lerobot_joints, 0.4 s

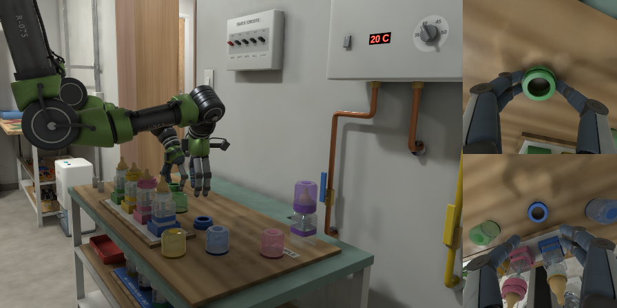R joints 7 4 99 40 -94 105, 500 -202 129, -1 0 -100, -28 -96 0, 62, tips 0 -40 145, 12 39 146, -12 39 146. L joints 1 24 53 41 -72 91, 615 164 29, 0 0 -100, 24 -97 0, 48, tips 0 33 145, 12 -32 146, -12 -32 147. Torso joints 689. Base. Camera 11 -1039 400, 57 80 -18, 81 -58 2
{"right_j1.pos": 7.0, "right_j2.pos": 3.5, "right_j3.pos": 98.5, "right_j4.pos": 39.5, "right_j5.pos": -94.0, "right_j6.pos": 105.2, "right_grip.pos": 49, "right_thumb_x.pos": 0.0, "right_thumb_y.pos": -40.1, "right_thumb_z.pos": 145.1, "right_index_x.pos": 11.5, "right_index_y.pos": 38.9, "right_index_z.pos": 146.5, "right_middle_x.pos": -11.5, "right_middle_y.pos": 39.1, "right_middle_z.pos": 146.3, "left_j1.pos": 1.2, "left_j2.pos": 24.4, "left_j3.pos": 53.1, "left_j4.pos": 41.1, "left_j5.pos": -72.0, "left_j6.pos": 91.3, "left_grip.pos": 38, "left_thumb_x.pos": 0.0, "left_thumb_y.pos": 32.7, "left_thumb_z.pos": 145.3, "left_index_x.pos": 11.5, "left_index_y.pos": -32.0, "left_index_z.pos": 146.5, "left_middle_x.pos": -11.5, "left_middle_y.pos": -32.3, "left_middle_z.pos": 146.6, "t1.pos": 689.4, "forward.pos": 0.0, "left.pos": 0.0, "turn_left.pos": 0.0}

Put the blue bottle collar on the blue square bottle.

{"right_j1.pos": 6.8, "right_j2.pos": 6.3, "right_j3.pos": 85.5, "right_j4.pos": 39.6, "right_j5.pos": -86.6, "right_j6.pos": 96.7, "right_grip.pos": 50, "right_thumb_x.pos": 0.0, "right_thumb_y.pos": -40.4, "right_thumb_z.pos": 145.1, "right_index_x.pos": 11.5, "right_index_y.pos": 39.3, "right_index_z.pos": 146.5, "right_middle_x.pos": -11.5, "right_middle_y.pos": 39.6, "right_middle_z.pos": 146.0, "left_j1.pos": 1.3, "left_j2.pos": 24.3, "left_j3.pos": 53.1, "left_j4.pos": 41.2, "left_j5.pos": -72.0, "left_j6.pos": 91.4, "left_grip.pos": 26, "left_thumb_x.pos": 0.0, "left_thumb_y.pos": 25.8, "left_thumb_z.pos": 143.4, "left_index_x.pos": 11.5, "left_index_y.pos": -26.1, "left_index_z.pos": 145.6, "left_middle_x.pos": -11.5, "left_middle_y.pos": -25.2, "left_middle_z.pos": 145.7, "t1.pos": 689.4, "forward.pos": 0.0, "left.pos": 0.0, "turn_left.pos": 0.0}
